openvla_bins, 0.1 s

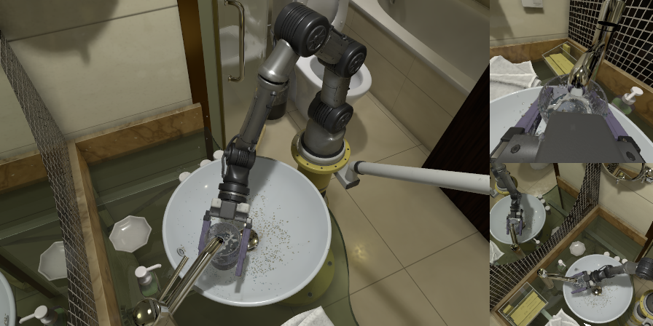R -54 217 736, -19 97 -18, -98 -16 12, 73. Camera 1670, 0 -62 -79

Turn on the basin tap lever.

128 128 128 128 128 128 213
